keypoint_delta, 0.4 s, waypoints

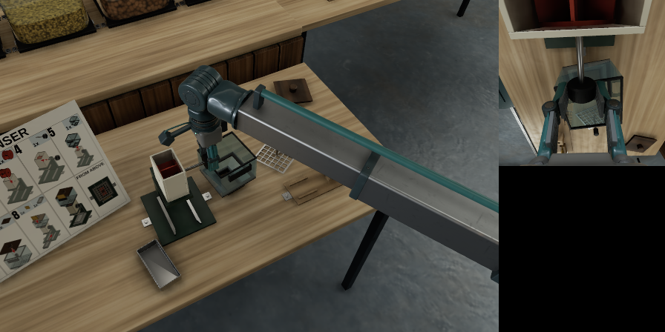R -87 812 644, 0 100 0, -47 0 88, 36. Base. Camera 1750, 1 79 61, 100 -1 0

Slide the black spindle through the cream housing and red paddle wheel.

R496500498481500530515500467 B500499500
